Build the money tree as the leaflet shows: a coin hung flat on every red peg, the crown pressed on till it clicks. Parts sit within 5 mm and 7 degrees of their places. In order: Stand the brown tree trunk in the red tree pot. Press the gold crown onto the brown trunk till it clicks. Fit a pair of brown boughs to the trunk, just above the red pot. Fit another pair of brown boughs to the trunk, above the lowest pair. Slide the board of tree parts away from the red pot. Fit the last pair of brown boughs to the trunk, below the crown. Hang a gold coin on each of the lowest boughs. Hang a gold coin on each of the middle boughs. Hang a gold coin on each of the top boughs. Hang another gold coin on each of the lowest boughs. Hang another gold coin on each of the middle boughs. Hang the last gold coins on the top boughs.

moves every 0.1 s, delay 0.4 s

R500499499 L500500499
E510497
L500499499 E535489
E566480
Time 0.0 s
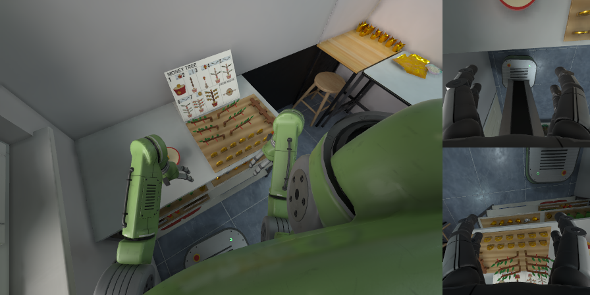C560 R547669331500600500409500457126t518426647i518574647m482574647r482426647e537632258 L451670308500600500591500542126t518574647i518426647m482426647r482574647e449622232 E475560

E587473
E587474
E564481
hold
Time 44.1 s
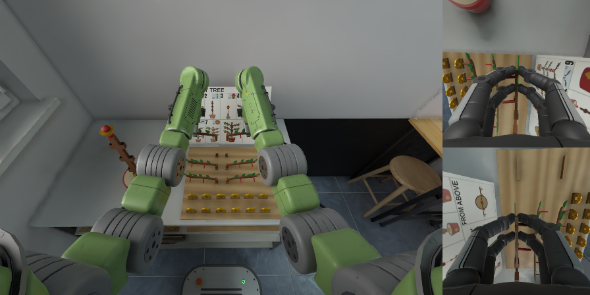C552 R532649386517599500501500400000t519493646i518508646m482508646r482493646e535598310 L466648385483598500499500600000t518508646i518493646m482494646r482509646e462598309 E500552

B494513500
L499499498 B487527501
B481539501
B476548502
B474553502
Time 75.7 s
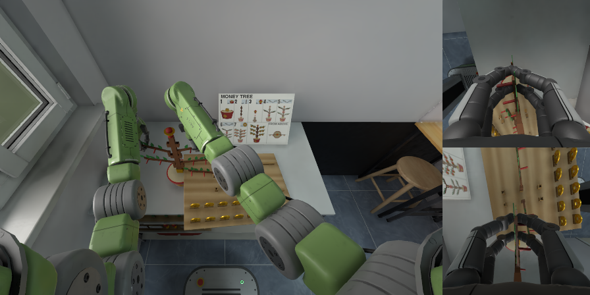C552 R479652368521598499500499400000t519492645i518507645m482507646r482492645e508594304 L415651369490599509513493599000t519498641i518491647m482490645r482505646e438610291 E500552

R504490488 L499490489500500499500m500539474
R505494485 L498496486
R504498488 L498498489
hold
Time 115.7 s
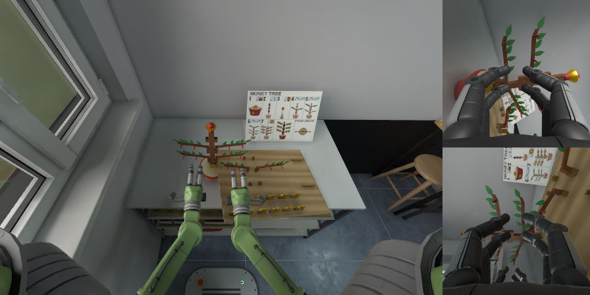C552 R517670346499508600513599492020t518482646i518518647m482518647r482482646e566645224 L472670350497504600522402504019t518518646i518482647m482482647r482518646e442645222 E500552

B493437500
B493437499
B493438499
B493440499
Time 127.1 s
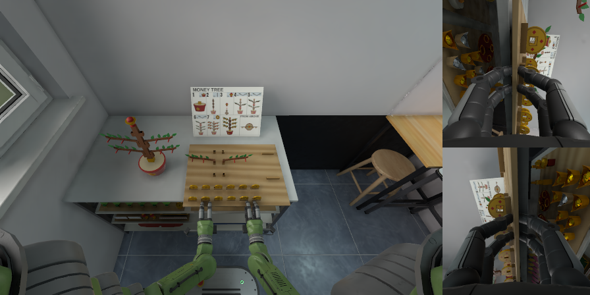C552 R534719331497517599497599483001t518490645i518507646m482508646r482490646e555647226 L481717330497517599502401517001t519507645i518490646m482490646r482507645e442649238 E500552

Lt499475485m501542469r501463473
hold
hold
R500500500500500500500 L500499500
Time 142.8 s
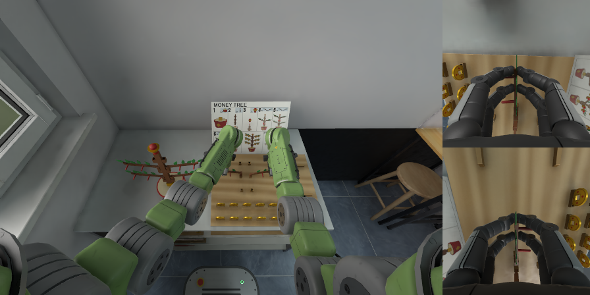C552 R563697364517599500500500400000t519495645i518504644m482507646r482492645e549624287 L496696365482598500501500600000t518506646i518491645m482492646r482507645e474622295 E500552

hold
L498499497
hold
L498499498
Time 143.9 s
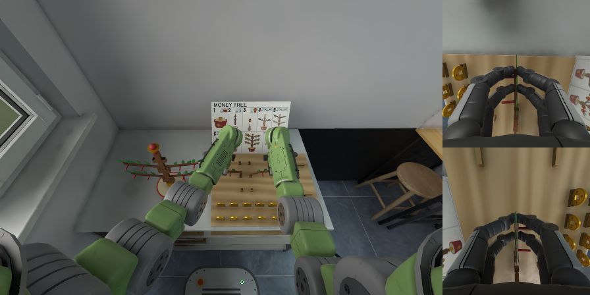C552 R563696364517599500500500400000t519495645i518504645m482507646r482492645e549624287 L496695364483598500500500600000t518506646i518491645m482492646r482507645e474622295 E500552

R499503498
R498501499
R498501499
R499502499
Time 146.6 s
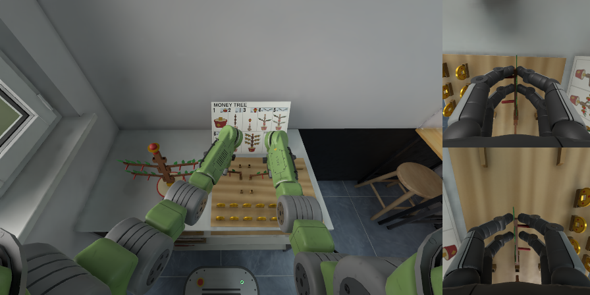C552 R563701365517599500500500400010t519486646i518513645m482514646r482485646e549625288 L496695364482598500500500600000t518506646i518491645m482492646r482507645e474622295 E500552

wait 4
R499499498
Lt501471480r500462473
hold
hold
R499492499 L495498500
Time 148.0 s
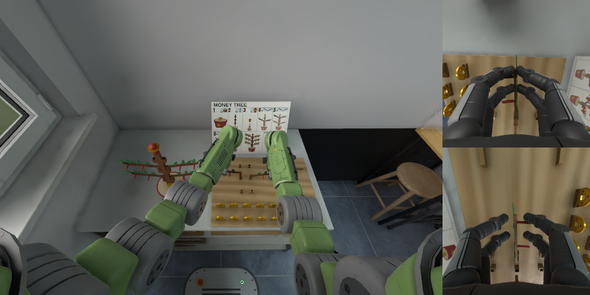C552 R563700364517598500500500400024t518480646i518520647m482520647r482480647e549625288 L495695365482598500500500600000t519506645i518491645m482492646r482507645e474622295 E500552

R471507500 L491497502
R473510500499500501500 L492497502
R484512500
R494512499
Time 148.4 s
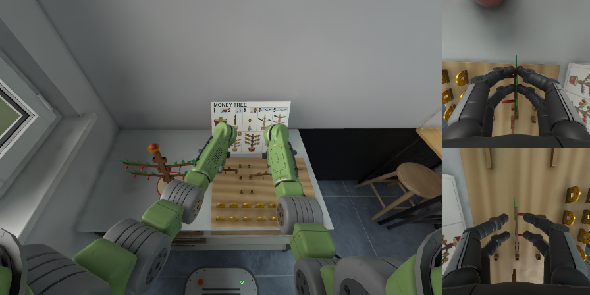C552 R560692365517599500500500400024t518480646i518520647m482520647r482480647e548623287 L490694367482598500500500600000t519506645i518491645m482492646r482507645e471622296 E500552

R499507498 L500499499
hold
hold
R500499499 L499499498
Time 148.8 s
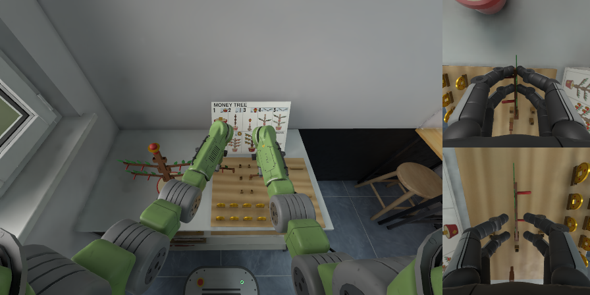C552 R550696365517599499500499400024t518480646i518520647m482520647r482480647e545624289 L487693368482598500500500600000t519506645i518491645m482492646r482507645e470622296 E500552

hold
R500500499
R501503499
R502507499500501500500
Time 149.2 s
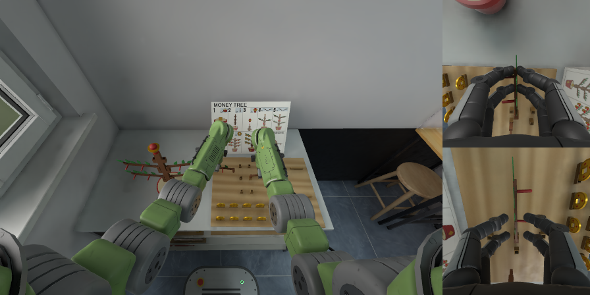C552 R550698365516599499500499400024t518480646i518520647m482520647r482480647e544624289 L487693368482598500500500600000t519506645i518491645m482492646r482507645e470621297 E500552

R502509499
R502509500
R501508499
R501506499501500500500
R500505498
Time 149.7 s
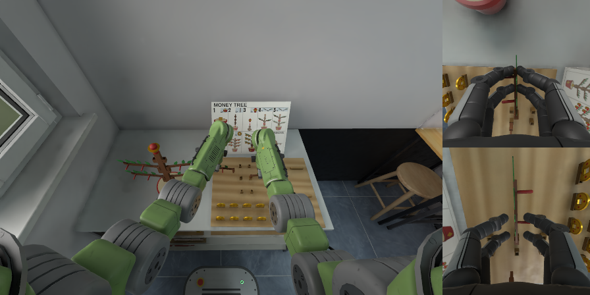C552 R550700365516599499499499400024t518480646i518520647m482520647r482480647e545625289 L487693368482598500500500600000t519506645i518491645m482492646r482507645e470622296 E500552

R500504499
R500502499
hold
hold
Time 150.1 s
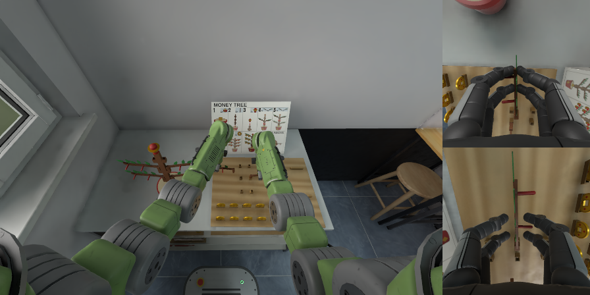C552 R551704365516599499499499400024t518480646i518520647m482520647r482480647e545625290 L487693368482598500500500600000t519506645i518491645m482492646r482507645e470622296 E500552

Rt500504500i500495500m500495500r500505500
R500499498
Rt500504500i500495500m500495500r500506500
Rt500504500i500495500m500495500r500506500
Rt500504500i500495500m500495500r500506500
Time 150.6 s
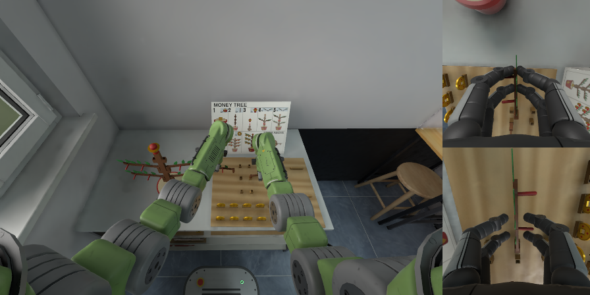C552 R551705365516599499499499400024t518480646i518520647m482520647r482480647e545626290 L487693368482598500500500600000t519506645i518491645m482492646r482507645e470622296 E500552

R499500499t500504500i500495500m500495500r500506500 Lt499471481i501540471r501463474
Rt500504500i500494500m500495500r500506500
Rt500504500i500494500m500495500r500506500
Rt500504500i500499499m500499499r500501499
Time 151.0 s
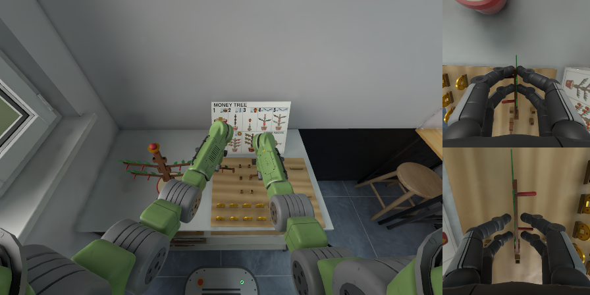C552 R551705365516599499499500400015t518484646i518515647m482515647r482486647e545626290 L487693368482598500500500600000t519506645i518491645m482492646r482507645e470622296 E500552

Rt501500500i500497499m500498499r500504498
Rt500511494i500480490m500481491r500521489
Rt500522487i500464478m500466479r500536478
Rt500529481i500457467m500458468r500544466
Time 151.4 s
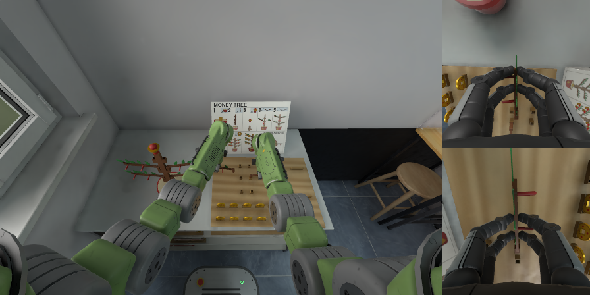C552 R551706365516599499499499400005t518490646i518510647m482510647r482491648e545626290 L487693368482598500500500600000t518506645i518491645m482492646r482507645e470622296 E500552

Ri500458468
Rm500459469
Rr500542467
Li501540470m501541468r501463474
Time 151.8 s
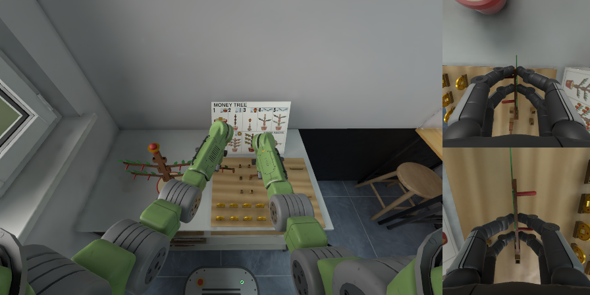C552 R551706365516599499499499400000t518492646i518508646m482508646r482493647e545626290 L487693368482598500500500600000t518506645i518491645m482492646r482507645e470622296 E500552

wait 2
R499497499500500499500
R498495499500500497500
R498494498500500496500
R499494498
R499494499
R500494499
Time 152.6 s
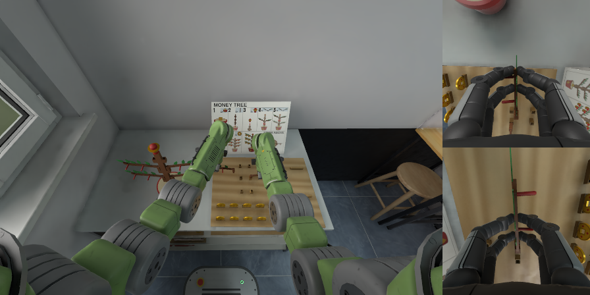C552 R551705365517598499498500400000t518492645i518508646m482508646r482493646e545626290 L487693368482598500500500600000t518506645i518491645m482492646r482507645e470622296 E500552

R500494499
R500494498
R499494499
R499493499
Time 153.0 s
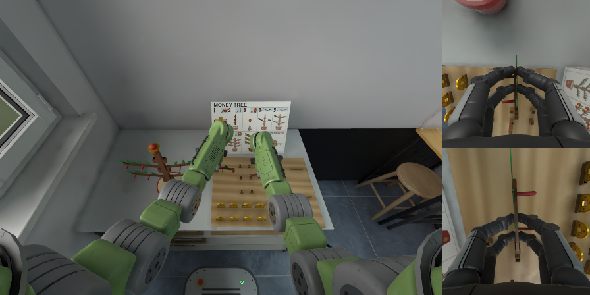C552 R551703365520598499498500400000t518493645i518508646m482508646r482493646e544625290 L487693368482598500500500600000t518506645i518491645m482492646r482507645e470622296 E500552

R499493499
R500494499
R500494499
R500494499
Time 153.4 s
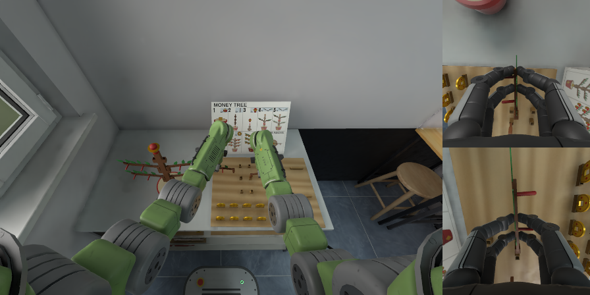C552 R551701365520598499499500400000t518493645i518508646m482508646r482493646e544625289 L487693368482598500500500600000t518506645i518491645m482492646r482507645e470622296 E500552

R500495499
hold
hold
hold
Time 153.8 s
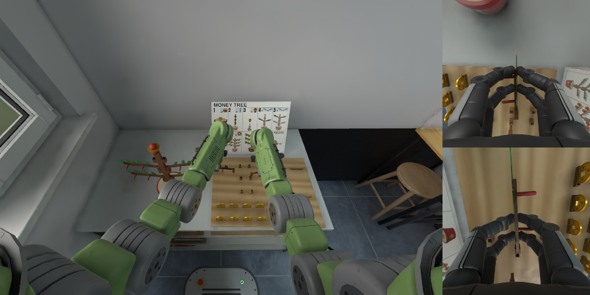C552 R551698365520598499499500400000t518493645i518508646m482508646r482493646e544625289 L487693368482598500500500600000t518506645i518491645m482492646r482507645e470622296 E500552

R498495497 L499492500
R496491494501500500500 L498483501501500500500
R494485491503500500500 L497471502
R492481487503500500500 L495462502502501500500
R489474484504500500500 L493451503503501500500
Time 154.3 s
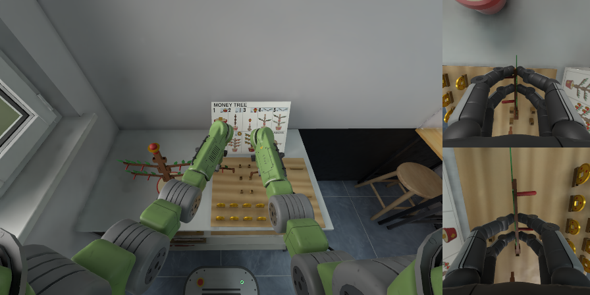C552 R551698365520598499498499400000t518493645i518508646m482508646r482493646e544624289 L487693368482598500500500600000t518506645i518491645m482492646r482507645e470622296 E500552

R487470481504500500500 L491444502502501500500
R486466479505500500500 L489438501502502500500
R485462478505500500500 L487437499503502501500
R483458475506500500500 L483439492504502501500
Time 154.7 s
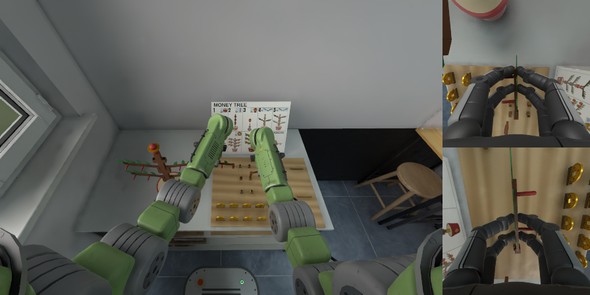C552 R549692362520598503499503400000t518493645i518508646m482508646r482493646e543625283 L486682369482598502501498600000t518506645i518491645m482492646r482507645e469620295 E500552

R481454473506500500500 L480443483504502501500
R480452471506500500500 L476454469506501502500
R480451471507500500500 L473467457507499502500
R482455473506500500500e500494488 L474484448507498501500e481502444
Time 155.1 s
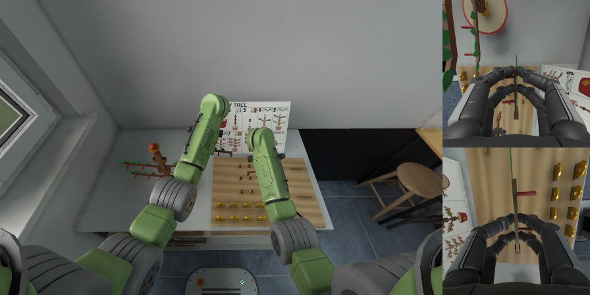C552 R543678354520597511499511401000t518493645i518508646m482508646r482493646e543626271 L482657370483598508504493600000t518506645i518491645m482492646r482507645e468614295 E500552

R485462477505500500500 L477496446507498500500
R488472483504500500500 L482503453506498500500
R491480488502500500500 L486506462504497500500
R494486493501500500500e501488495 L491507474502498500500e494507481
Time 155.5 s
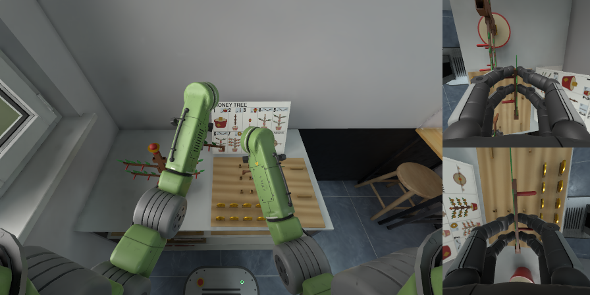C552 R535658343519596521499522402000t518493645i518508646m482508646r482493646e543622259 L472638359482597518505483598000t518506645i518491645m482492646r482507645e462611282 E500552

R497492496r500542469e501493497 L494506483501498501500e494507481
R499496498e501496498 L497503491e497503491
L499502496500500500500e499501497
Le500499500
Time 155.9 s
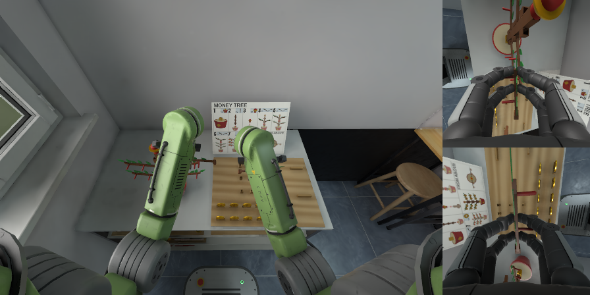C552 R530645336519594528499529404000t518493645i518508646m482508646r482493646e543621255 L465637341482594528502472596000t518506645i518491645m482492646r482507645e455617261 E500552

L500500498
hold
hold
hold
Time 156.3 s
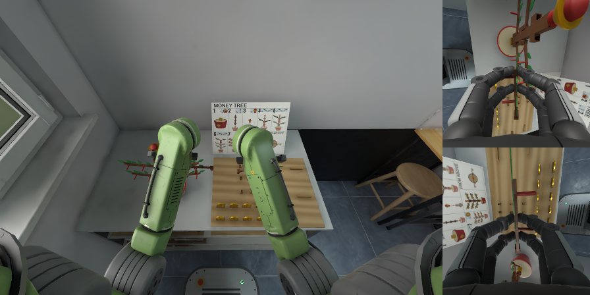C552 R529643335519594528499529404000t518493645i518508646m482508646r482493646e543619253 L463639336481594529501471596000t518506645i518491645m482492646r482507645e453619255 E500552

R501500499 L501500500
L502500500
Lt500471480r500463475
hold
hold
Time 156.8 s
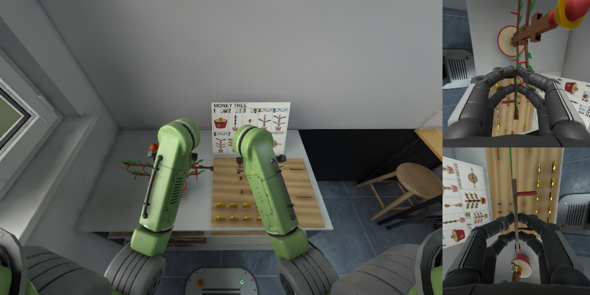C552 R529643335519594528499529404000t518493645i518508646m482508646r482493646e543619253 L463640336482594528501471596000t518506645i518491645m482492646r482507645e453619255 E500552

B498503500
R500500499 B491511500
B482522499
R496498495501500500500 B474532499
B467540499
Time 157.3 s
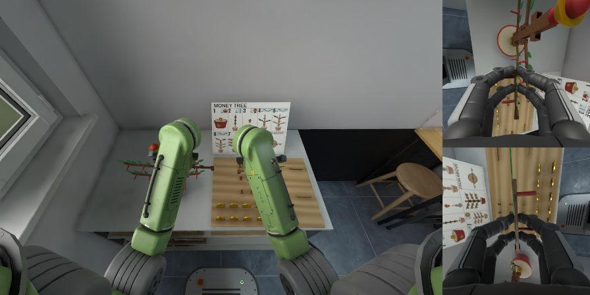C552 R529643335519594528499529404000t518493645i518508646m482508646r482493646e543619253 L463640336482594528501471596000t518506645i518491645m482492646r482507646e453619255 E500552

R494497495 B463545499
B461547499
B463545499
B468539499
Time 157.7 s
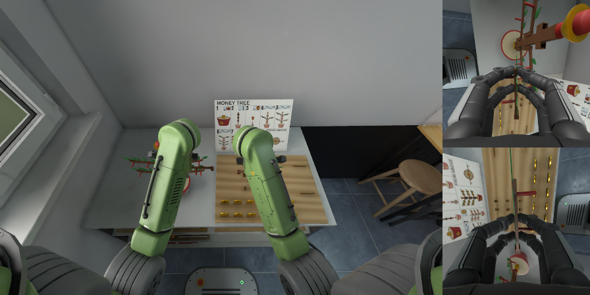C553 R528644333518594528499529404000t518493645i518508646m482508646r482493646e541619250 L462640335481594528501472596000t518506645i518491645m482492646r482507646e450619252 E500552

B475531499
B483521500
hold
hold
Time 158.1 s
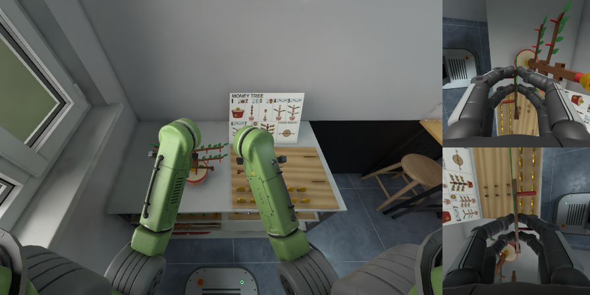C552 R529643335519594529499530405000t518493645i518508646m482508646r482493646e542619252 L464640336482594529501471596000t518506645i518491645m482492646r482507646e452619254 E500552

hold
hold
hold
hold
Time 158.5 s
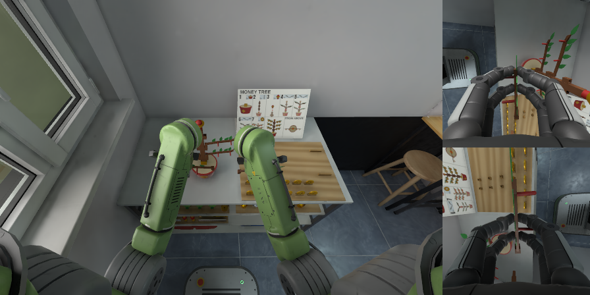C552 R530643335519594529499530405000t518493645i518508646m482508646r482493646e546620255 L465640337482594529501471596000t518506645i518491645m482492646r482507646e456619257 E500552

hold
hold
hold
hold
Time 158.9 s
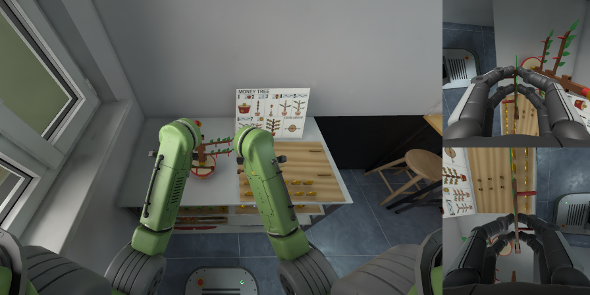C552 R529644334518594528499529404000t518493645i518508646m482508646r482493646e542619252 L463640336481594528501471596000t518506645i518491645m482492646r482507646e452619254 E500552

hold
R497498504499500500500 L496498504
R493496508498500500500 L490496508499500500500
R488493516496500500500i501458467m501458468r501541469 L484495516497500500500
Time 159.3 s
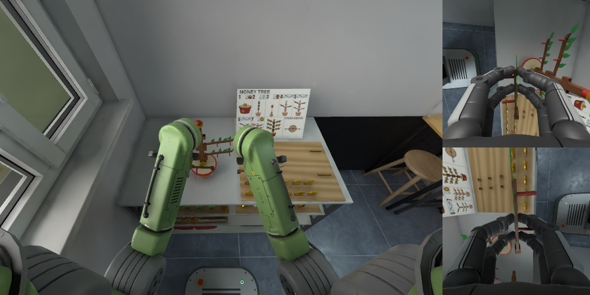C552 R529643335519594529499530404000t518493645i518508646m482508646r482493646e544619254 L464640336482594529501471596000t518506645i518491645m482492646r482507646e454619256 E500552

R484492523494500500500 L479493524495500500500
R478490533492500500500 L474491533493500500500
R473488539490500501500 L471489539490500500500
R470485541490500501500 L467487540488500501500
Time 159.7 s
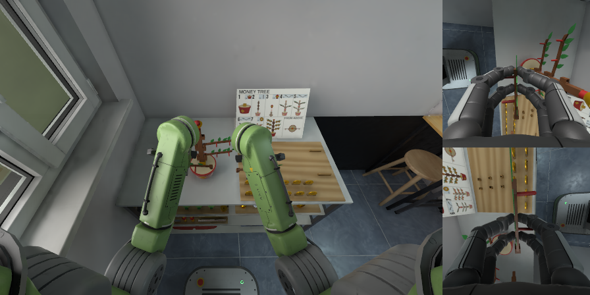C552 R528643337519594527499528404000t518493645i518508646m482508646r482493646e542618256 L462639338481594528501472596000t518506645i518491645m482492646r482507646e453619257 E500552

R470484540491500501500 L466485538488501501500
R473486538491500501500 L472486535489501501500
R479488536492499502500e488483530 L481488532490501500500e494463545
R488491530495499502500 L494491527494500500500
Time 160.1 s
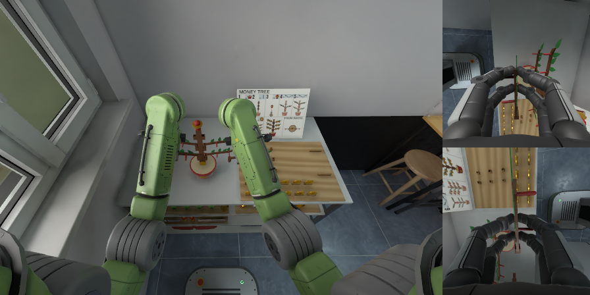C552 R521640348519597517499518402000t518492645i518507646m482508646r482493646e534608275 L453637349482596519501481598000t518506645i518491645m482492646r482507646e453610273 E500552

R496495524 L507494523498500501500
R501498516500500501500 L512497518
R502500509501500501500 L511498512
R502499504 L507499505
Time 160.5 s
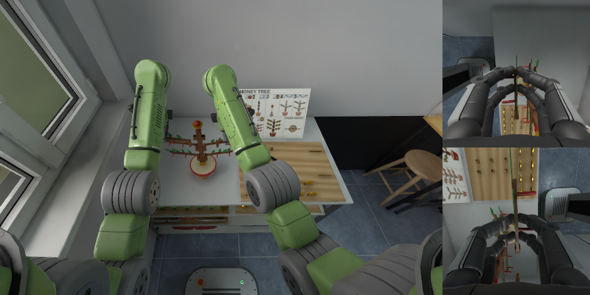C552 R508634365518598501499501400000t518492645i518507646m482508646r482493646e526594295 L440632366481598498502502600000t518506645i518491645m482492645r482507646e451593292 E500552

L503499501
hold
R500500498
hold
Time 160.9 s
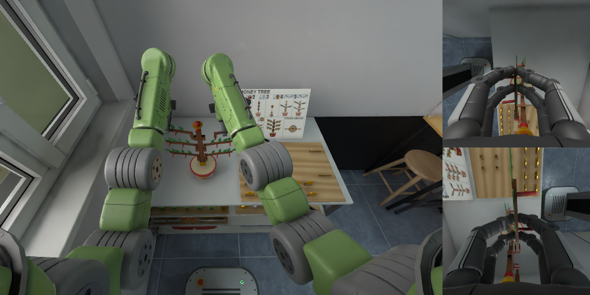C552 R507634373518598498499498400000t518492645i518507646m482508646r482493646e523590304 L442631374480598496502505600000t518506645i518491645m482492645r482507646e452589301 E500552

L501500500
L502501502
L502500504
L502500504501500500500
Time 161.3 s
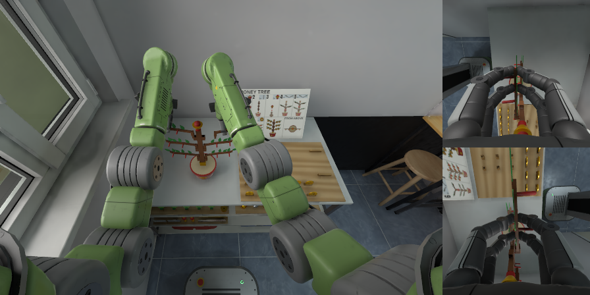C552 R507633374518598498499499400000t518492645i518507646m482508646r482493646e523590305 L443630375480598496502504600000t518506645i518491645m482492645r482507646e452589302 E500552

L502500503
L502500503
L502501502501500500500
L502503501
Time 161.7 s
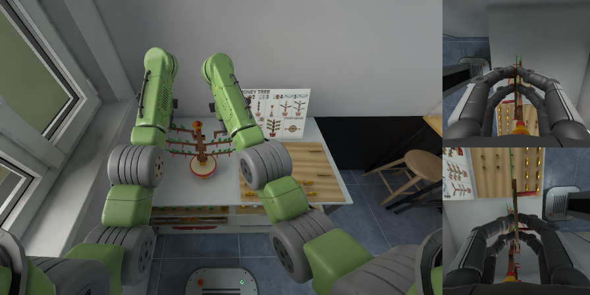C552 R507634374518598498499499400000t518492645i518507646m482508646r482493646e523590305 L443631376480598496502504600000t518506645i518491645m482492645r482507646e452589304 E500552

L501504500
L501504499
L500504498
L500505498
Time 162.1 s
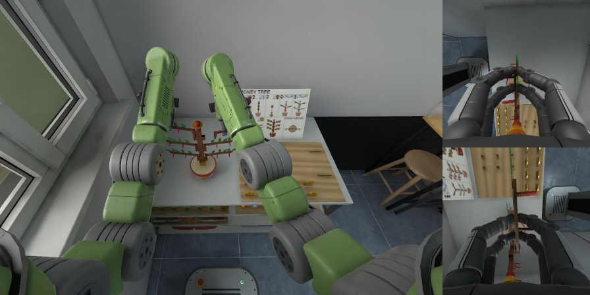C552 R507634374518598498499499400000t518492645i518507646m482508646r482493646e523590305 L444632378480598497502503600000t518506645i518491645m482492645r482507646e452589305 E500552

L500504498
L501504498
Rt499527482i501458467m501458468r501541469 L501504499
Ri501458467m501458468r501541469 L501504499
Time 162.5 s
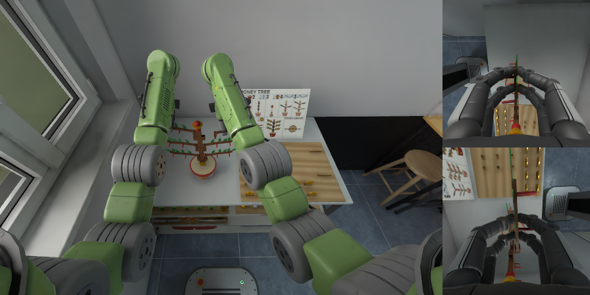C552 R507634374518598498499499400000t518492645i518507646m482508646r482493646e523590305 L444634379480598498502503600000t518506645i518491645m482492645r482507646e452591305 E500552

Ri501458467m501458468r501541469 L501502498
Ri501458467m501458468r501541469
Ri501458467m501458468r501541469
Ri501458468m501458468r501541470
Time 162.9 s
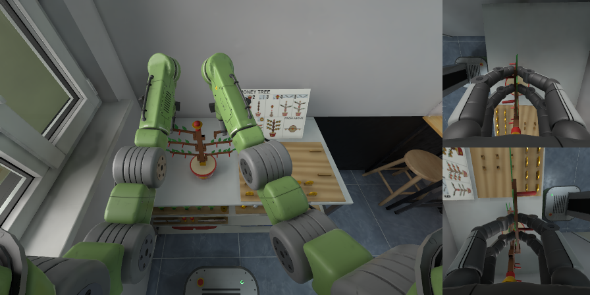C552 R507634374518598498499499400000t518492645i518507646m482508646r482493646e523590305 L444636379480598498502503600000t518506645i518491645m482492645r482507646e452593305 E500552

L500500499t500474484i500535476m500536475r500467480
Lt500489494i500517492m500517491r500485493
Lt500501500i500500501m500500501r500500501
Lt500501500i500499500m500499500r500501500
